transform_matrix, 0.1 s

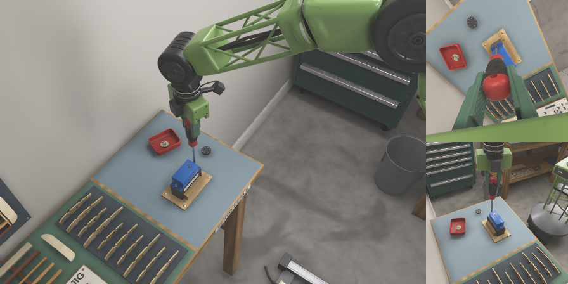R 906 -51 1087, -2 -1 -100, -85 53 1, 31. Base. Camera 599 541 1886, 24 -57 -79, -93 -37 -1
matrix: -0.534 -0.845 -0.016 0.906 -0.845 0.534 -0.005 -0.051 0.013 0.011 -1.000 1.087; gripper: 0.031
base: 0.000 0.000 0.000

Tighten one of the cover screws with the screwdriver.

matrix: -0.802 -0.598 -0.017 0.906 -0.598 0.802 0.001 -0.052 0.013 0.011 -1.000 1.084; gripper: 0.001
